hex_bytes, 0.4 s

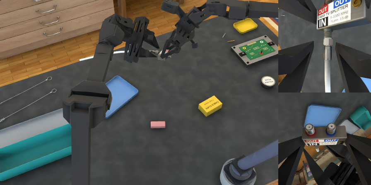R 55 792 817, -65 75 -11, -29 -37 -88, 54. L 21 817 844, 60 78 19, -28 42 -86, 30. Camera 1007, -3 77 63, 100 4 0

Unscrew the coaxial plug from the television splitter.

8647CC8305458409EF552850847806AD07F899F89F
